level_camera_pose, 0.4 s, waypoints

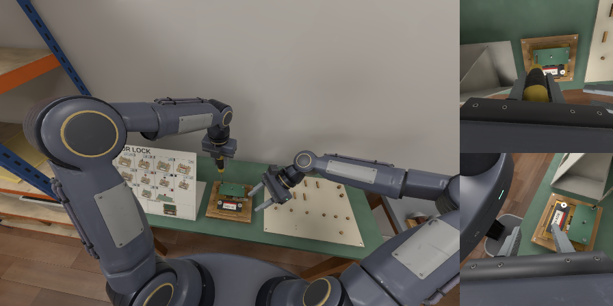R 91 574 285, -68 70 -21, -30 0 95, 52. L -35 509 407, 0 100 0, 95 0 -32, 31. Base. Camera 1590, 0 74 67, 100 0 0
R523643321432570479470500595052 L491627352500600500595500468031 B500500500

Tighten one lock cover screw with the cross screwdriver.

L491629352500600499594500465000
